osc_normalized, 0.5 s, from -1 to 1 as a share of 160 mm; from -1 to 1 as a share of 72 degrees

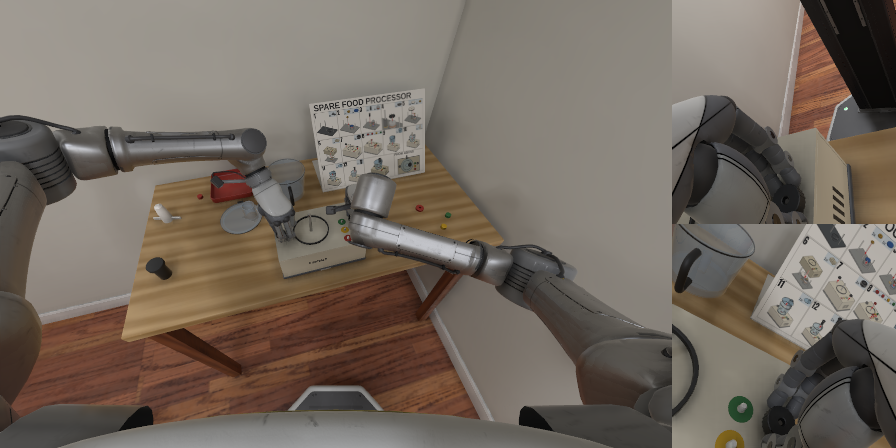R 600 -47 122, 2 0 -100, 100 9 2, 20, tips 16 33 134, 25 68 135, 7 70 135, -11 45 63. L 544 153 121, -1 -1 -100, 73 68 -1, 20, tips 15 -31 134, 25 -66 135, 7 -68 135, -11 -45 64. Base. Head 0 52. Camera 132 1 687, 62 0 -79, 0 -100 0

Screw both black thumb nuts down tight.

[-0.001, 0.002, 0.034, -0.003, 0.002, 0.426, 0.54, -0.001, -0.040, 0.006, 0.003, 0.026, 0.008, 0.000, 0.028, 0.008, 0.000, 0.012, -0.011, 0.004, -0.004, 0.039, 0.000, 0.001, 0.432, 0.53, -0.008, 0.063, 0.014, 0.001, -0.023, 0.002, 0.001, -0.042, 0.007, 0.000, 0.001, -0.008, 0.000, 0.000, 0.000, 0.000, 0.000]
